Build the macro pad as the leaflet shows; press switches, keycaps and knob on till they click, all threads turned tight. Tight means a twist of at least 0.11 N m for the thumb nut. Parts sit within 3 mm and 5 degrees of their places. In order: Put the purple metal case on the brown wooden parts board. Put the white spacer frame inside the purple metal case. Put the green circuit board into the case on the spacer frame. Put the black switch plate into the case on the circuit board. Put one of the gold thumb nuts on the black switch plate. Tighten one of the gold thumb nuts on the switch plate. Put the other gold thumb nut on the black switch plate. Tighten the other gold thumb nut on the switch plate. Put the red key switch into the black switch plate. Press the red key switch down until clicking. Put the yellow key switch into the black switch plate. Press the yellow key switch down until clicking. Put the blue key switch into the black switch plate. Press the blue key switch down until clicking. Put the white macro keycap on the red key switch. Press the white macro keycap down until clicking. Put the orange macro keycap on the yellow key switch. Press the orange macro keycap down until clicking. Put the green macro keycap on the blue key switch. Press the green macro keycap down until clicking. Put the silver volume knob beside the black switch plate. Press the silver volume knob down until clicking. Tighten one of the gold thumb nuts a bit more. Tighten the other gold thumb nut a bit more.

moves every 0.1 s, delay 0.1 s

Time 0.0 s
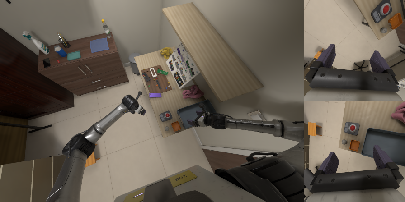C569 R574684291458585532575513565094e650591253 L474687307517599504583488445094e412634244 E482569

hold
R500501500 L500501500
R500505500e500505500 L500505500e500505500
R500511500e500511500 L500511500e500511500
R500516500e500516500 L500516500e500517500
R500520500e500520500 L500520500e500520500
R500524500e499524499 L500524500e501522500
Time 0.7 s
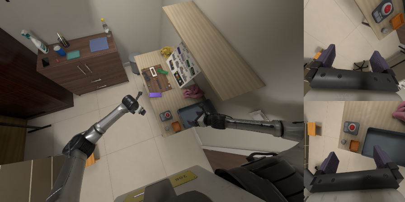C569 R577685289457585531574513566094e654592252 L477688304517599504583488446094e417635241 E482569

R500525500e499525499 L500525500e501522500
R500524500e499523499 L500524500e501522500
R500522500e500522500 L500522500e500521500
R500521500e500521500 L500521500e500521500
R500521500e500521500 L500520500e500521500
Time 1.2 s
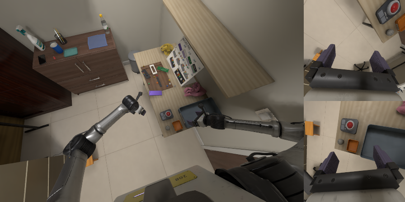C569 R573688289458585532575513564094e650595251 L474692306517599504582488445094e412637243 E482569

R500520500e500520500 L500520500e500521500
R500520500e500520500 L500520500e500521500
R500521500e500521500 L500521500e500521500
R500520500e500520500 L500520500e499521500
R500520500e500520500 L500520500e499521500
